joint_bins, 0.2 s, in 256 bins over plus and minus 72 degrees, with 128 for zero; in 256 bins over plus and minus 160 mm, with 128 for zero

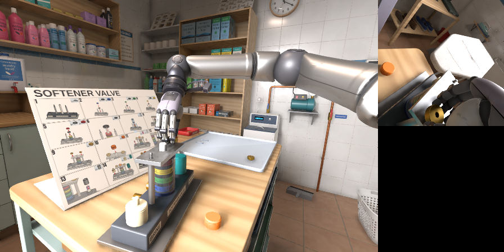R joints 118 48 63 80 -35 -84 -85, 489 -160 153, 0 -1 -100, -32 95 -1, 20, tips 12 24 104, 18 57 105, 3 56 106, -11 51 102. Torso joints 726. Base. Camera 232 201 271, 50 -85 -19, -86 -51 3

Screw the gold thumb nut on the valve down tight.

143 139 116 149 114 156 171 16 128 131 127 128 126 127 128 128 128 128 128 128 128 128 128 128
